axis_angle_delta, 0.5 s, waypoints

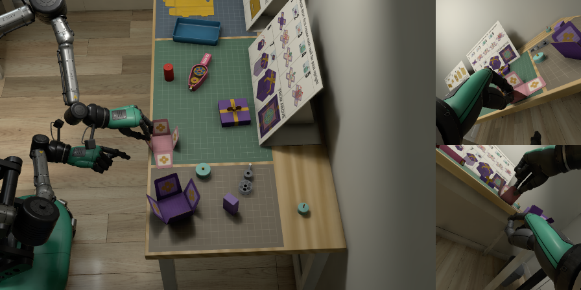R 460 60 738, 58 -7 -81, 80 -12 58, 0, tips 33 78 95, 29 110 122, 5 40 64, -10 38 59, -22 38 55. L 576 84 853, 42 7 -90, -89 -14 -43, 0, tips 15 -41 124, 23 -51 126, 7 -53 125, -10 -42 56, -22 -42 51. Base. Camera 719 -888 2154, 4 58 -81, 100 -6 1

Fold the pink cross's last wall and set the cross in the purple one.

right position: 0.1 0.0 0.0; rotation: -0.01 -1.00 0.02 0.1; thumb: 0.0 0.0 0.1; index: 0.0 -0.1 0.0; middle: 0.0 0.0 -0.1; ring: 0.0 0.0 0.0; little: 0.0 0.0 0.0
left position: 0.6 3.3 0.1; rotation: 0.01 0.00 -1.00 40.9; thumb: 0.3 -1.7 -0.7; index: -0.2 0.9 -0.4; middle: -0.2 0.8 -0.4; ring: 0.0 -0.2 -0.1; little: 0.0 0.0 0.0
base: 0.0 0.0 0.0
